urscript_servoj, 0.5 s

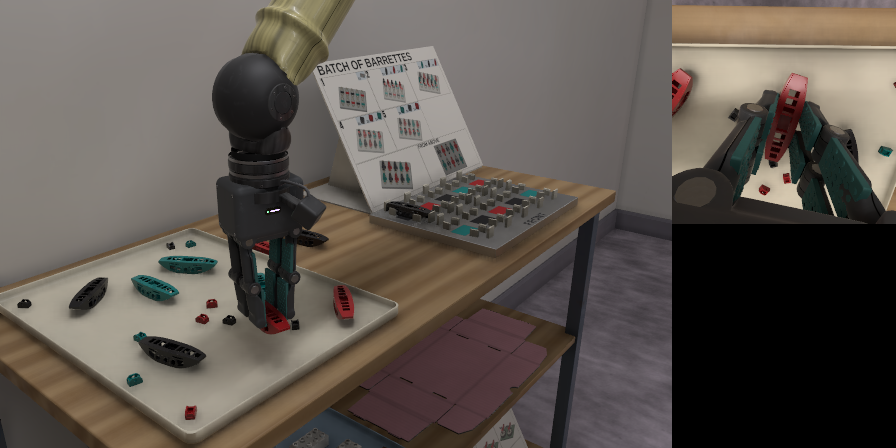R joints 125 10 43 116 -67 -43 103, 598 44 70, 1 0 -100, 38 93 0, 23. Torso joints 598. Base. Camera 157 535 411, 53 -77 -35, -82 -57 -1
servoj([2.1856, 0.1710, 0.7457, 2.0258, -1.1701, -0.7546, 1.8033])
rq_move(203)
set_torso([0.598])
set_base([0.000, 0.000, 0.0000])

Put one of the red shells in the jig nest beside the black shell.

servoj([2.2406, 0.4184, 0.6557, 2.1037, -1.2239, -0.8093, 1.5625])
rq_move(255)
set_base([0.000, 0.000, 0.0004])
